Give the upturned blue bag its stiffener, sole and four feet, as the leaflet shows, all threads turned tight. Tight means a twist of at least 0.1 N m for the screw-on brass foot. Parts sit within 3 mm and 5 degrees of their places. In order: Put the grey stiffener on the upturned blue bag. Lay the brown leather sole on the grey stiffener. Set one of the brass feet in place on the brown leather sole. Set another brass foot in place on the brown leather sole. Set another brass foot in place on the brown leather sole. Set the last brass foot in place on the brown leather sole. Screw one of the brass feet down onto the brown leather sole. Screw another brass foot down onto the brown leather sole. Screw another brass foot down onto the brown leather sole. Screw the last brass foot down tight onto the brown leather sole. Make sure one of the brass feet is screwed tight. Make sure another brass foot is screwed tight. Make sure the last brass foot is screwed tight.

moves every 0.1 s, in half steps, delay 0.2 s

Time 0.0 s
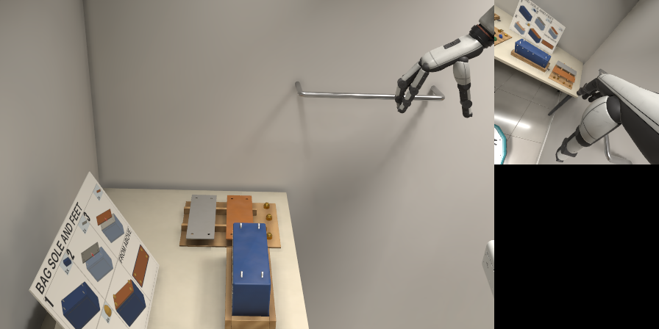C526 R623623593500600499401500516136t521485675i530648677m506649678r482650673l460647646e671543492

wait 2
Ri501500500m501500500r500485502l500497502
Ri503500500m502500500r501441491l502469509
Rm503500500r502416458l509424494
Ri503501500r503427424l511413455
Rr501465432l506443432
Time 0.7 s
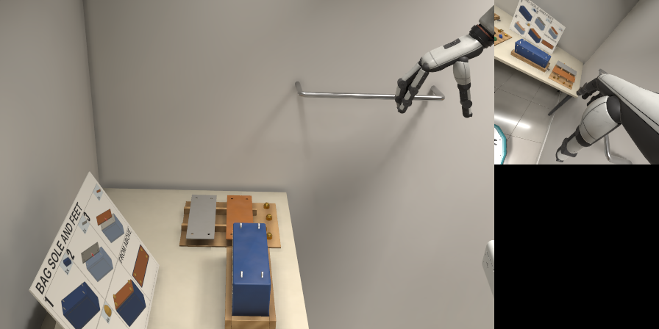C526 R623623593500600499401500516136t521485675i532648677m507649678r483610671l461628653e671543492

Rr501493463l502483450
Rl501500480
Ri500499500r501501498l501501493
R486502492t500506502i500494501m500494500l501501495
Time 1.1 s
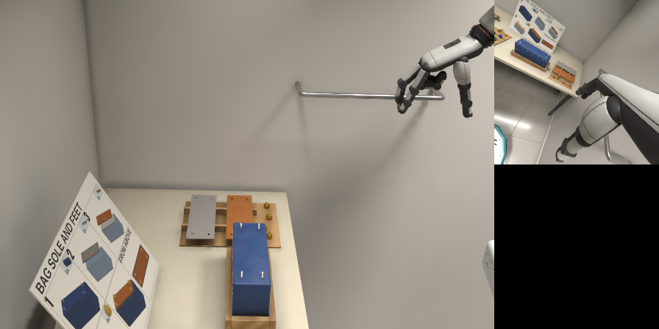C526 R623623593500600499401500516136t521484675i534648677m509649678r485556596l469554590e671543492

R467508481501500498500t500511502i500489501m500488500
R442516465503498499500t500511501i500492499m500488500
R421520453502496501500t500511500i500496498m500488500
R404526446500494500500t500509499i500495498m500488500
